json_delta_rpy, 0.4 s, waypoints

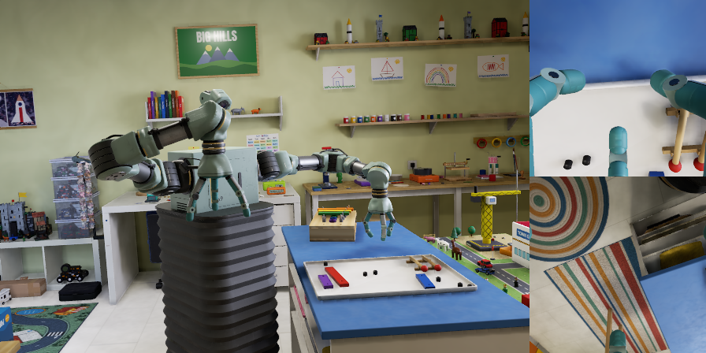R 444 -274 331, 0 0 -100, 0 100 0, 142, tips 0 -82 147, 71 41 147, -71 41 147. L 327 551 99, -1 2 -100, 20 98 2, 62, tips 0 39 146, 34 -19 147, -34 -19 146. Base. Camera 1502 -975 557, -77 63 -11, 64 77 -5

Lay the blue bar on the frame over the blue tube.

{"right": {"position": {"x": -0.1, "y": -0.1, "z": 0.0}}, "left": {"position": {"x": 144.1, "y": -78.5, "z": -19.5}, "rotation": {"roll": -0.9, "pitch": -0.4, "yaw": -20.3}, "thumb": {"thumb_x": 0.0, "thumb_y": 0.1, "thumb_z": 0.0}, "index": {"index_x": -0.1, "index_y": -0.1, "index_z": 0.0}, "middle": {"middle_x": -0.2, "middle_y": 0.0, "middle_z": 0.0}}}
